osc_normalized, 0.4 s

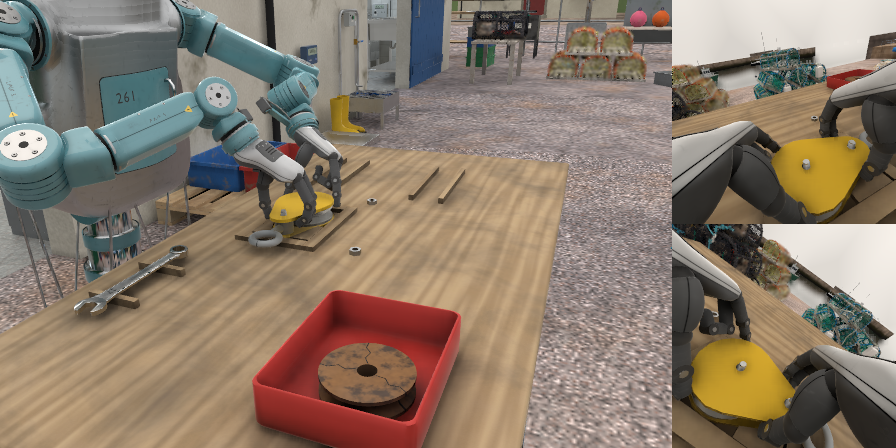R 527 -113 894, 0 14 -99, 100 -3 0, 54, tips 15 10 125, 21 82 125, 4 75 125. L 528 -17 896, -2 -53 -85, -100 3 0, 61, tips 14 5 125, 14 -97 126, 6 -45 63. Base. Camera 970 -929 1243, -37 85 -37, 92 39 -2

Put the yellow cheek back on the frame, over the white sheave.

[0.001, -0.001, 0.003, 0.000, 0.000, 0.000, -0.23, -0.015, -0.065, 0.000, 0.000, 0.064, 0.001, -0.001, 0.029, 0.004, 0.007, -0.004, 0.005, 0.000, 0.000, 0.000, -0.31, -0.019, 0.058, -0.007, -0.006, -0.050, -0.007, 0.000, 0.000, 0.000, 0.000, 0.000, 0.000]
